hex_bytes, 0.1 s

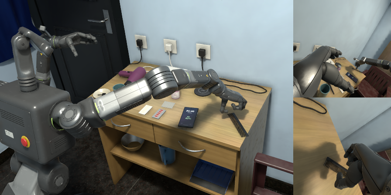R 290 875 1101, 5 99 -12, 99 -4 10, 30, tips 16 16 107, 16 78 107, 6 43 74, -10 40 66, -22 39 60. L -366 569 1324, 69 34 -63, -72 30 -63, 96, tips 15 12 123, 21 -106 124, 4 -106 125, -13 -107 122, -28 -104 102. Camera 915, -7 56 83, 99 12 0

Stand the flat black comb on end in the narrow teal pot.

81981383B8217AA7C7B01800800800800800800800800800800800800800800800800800800800800800000800800800800800800800800800800800800800800800
